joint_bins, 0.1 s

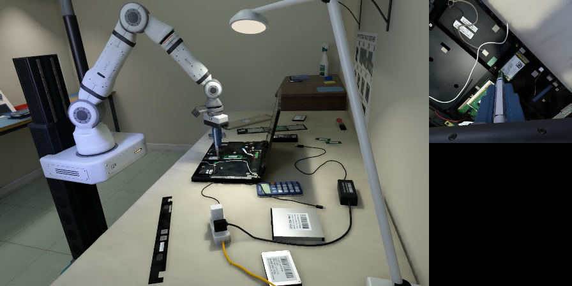R joints -26 33 111 0 36 148, 506 218 92, 0 0 -100, -85 52 0, 11. Torso joints 454. Base. Camera 962 -798 505, -39 85 -35, 92 39 -9

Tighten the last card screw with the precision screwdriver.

128 128 127 128 129 137 0 128 128 128 128
